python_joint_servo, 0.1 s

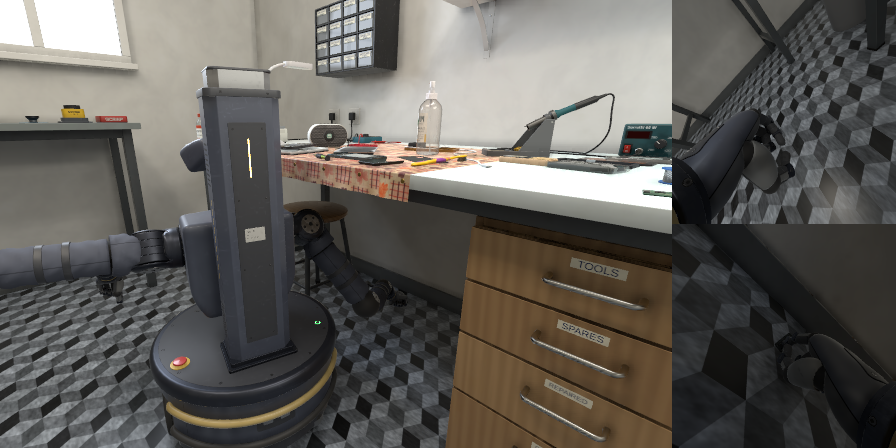R joints -29 27 43 79 8 -37 42, 205 -729 2, 4 -17 -98, 36 -92 17, 0, tips 33 78 95, 29 108 122, 6 40 64, -10 38 59, -22 37 55. L joints 58 100 -79 143 40 -53 67, 369 352 257, 1 0 -100, -100 -9 -1, 3, tips 18 -34 107, 18 -60 108, 7 -44 74, -10 -40 66, -21 -39 60. Torso joints 22. Base. Camera -915 185 856, 84 -45 -29, -47 -88 0
right.servo_j([-0.504, 0.470, 0.754, 1.373, 0.146, -0.641, 0.729])
right.gripper.move(0.000)
right.move_thumb(0.033, 0.078, 0.095)
right.move_index(0.029, 0.108, 0.122)
right.move_middle(0.006, 0.040, 0.064)
right.move_ring(-0.010, 0.038, 0.059)
right.move_little(-0.022, 0.037, 0.055)
left.servo_j([1.007, 1.742, -1.382, 2.488, 0.705, -0.927, 1.170])
left.gripper.move(0.003)
left.move_thumb(0.018, -0.034, 0.107)
left.move_index(0.018, -0.060, 0.108)
left.move_middle(0.007, -0.044, 0.074)
left.move_ring(-0.010, -0.040, 0.066)
left.move_little(-0.021, -0.039, 0.060)
torso.move(0.022)
base.move(0.000, 0.000, 0.000)

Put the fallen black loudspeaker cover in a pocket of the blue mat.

right.servo_j([-0.492, 0.502, 0.749, 1.324, 0.174, -0.624, 0.714])
right.move_index(0.029, 0.109, 0.122)
right.move_little(-0.021, 0.037, 0.055)
left.move_middle(0.006, -0.044, 0.075)
